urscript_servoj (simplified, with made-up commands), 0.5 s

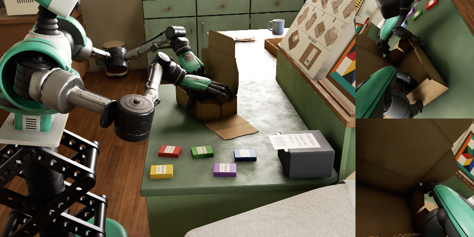R joints 82 32 -78 114 20 -94 84, 564 -48 42, 30 -5 -95, 94 -18 30, 96, tips 15 -29 113, 20 121 114, 5 123 114, -13 123 111, -29 119 91. L joints 58 41 -35 105 75 -82 -33, 533 124 41, 13 4 -99, -27 96 0, 17, tips 15 -32 123, 23 -64 125, 6 -64 124, -10 -43 56, -22 -42 51. Torso joints 182. Base. Camera 337 -1266 567, 9 90 -42, 99 -12 -5
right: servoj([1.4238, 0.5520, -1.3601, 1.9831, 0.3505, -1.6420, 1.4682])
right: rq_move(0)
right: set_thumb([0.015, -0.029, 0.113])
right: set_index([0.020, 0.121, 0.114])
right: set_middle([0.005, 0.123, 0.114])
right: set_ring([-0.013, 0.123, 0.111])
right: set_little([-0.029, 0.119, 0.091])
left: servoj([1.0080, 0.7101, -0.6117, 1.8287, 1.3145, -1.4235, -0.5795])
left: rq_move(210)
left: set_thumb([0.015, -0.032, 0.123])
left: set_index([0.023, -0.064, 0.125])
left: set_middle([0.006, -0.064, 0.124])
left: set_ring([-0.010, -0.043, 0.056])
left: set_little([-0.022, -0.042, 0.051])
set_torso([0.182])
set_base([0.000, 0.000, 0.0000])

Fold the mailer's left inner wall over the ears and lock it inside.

right: servoj([1.4195, 0.5472, -1.3542, 1.9595, 0.3856, -1.6311, 1.4516])
right: set_index([0.024, 0.112, 0.119])
right: set_middle([0.004, 0.123, 0.114])
left: servoj([1.0108, 0.7073, -0.6109, 1.8070, 1.3192, -1.4223, -0.5986])
left: rq_move(255)
left: set_thumb([0.018, -0.054, 0.116])
left: set_index([0.022, -0.050, 0.120])
left: set_middle([0.006, -0.052, 0.119])
left: set_ring([-0.010, -0.042, 0.058])
left: set_little([-0.021, -0.041, 0.053])
set_base([0.000, 0.000, 0.0002])
